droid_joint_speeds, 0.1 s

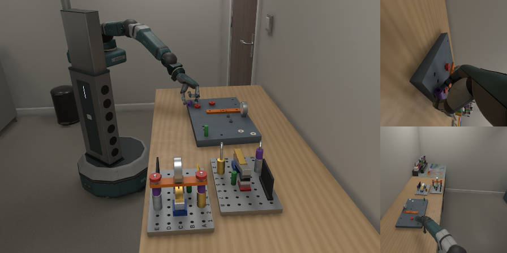R joints 102 72 42 12 -52, -139 -821 46, -56 -32 -77, 45 -89 5, 18, tips 15 24 124, 15 70 125, 6 43 74. Torso joints 620. Base. Camera -1168 -1610 596, 70 54 -46, 60 -80 -2

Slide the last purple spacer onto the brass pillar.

[0.00, 0.00, 0.00, 0.00, 0.00, 0.89, 0.000, 0.000, 0.000, 0.000, 0.000, 0.000, 0.000, 0.000, 0.000, 0.000, 0.000, 0.000, 0.00]
